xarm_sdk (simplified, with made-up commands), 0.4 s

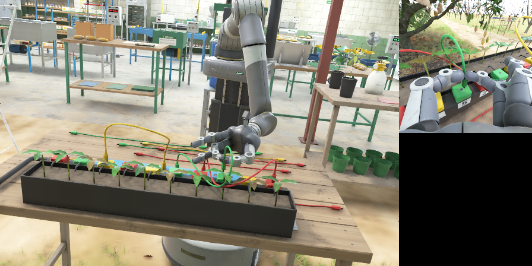R 743 247 153, 96 -15 -21, -16 -99 0, 0, tips 0 -15 159, 30 94 177, 0 8 161, -30 94 176. Base. Camera 1640 534 572, -87 -36 -34, -41 91 9
arm.set_servo_cartesian([743.2, 246.6, 153.0, -178.8, -77.6, -10.2])
arm.set_gripper_position(0)
arm.move_thumb(0.0, -15.2, 158.6)
arm.move_index(30.3, 93.9, 176.5)
arm.move_middle(0.0, 8.0, 160.7)
arm.move_ring(-30.3, 93.8, 176.2)
base.move(0.0, 0.0, 0.0)

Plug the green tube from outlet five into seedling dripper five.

arm.set_servo_cartesian([743.8, 253.9, 146.4, -180.6, -78.0, -8.5])
arm.move_thumb(0.0, -9.5, 155.6)
arm.move_middle(0.0, 0.0, 156.2)
base.move(-0.1, 0.0, 0.0)
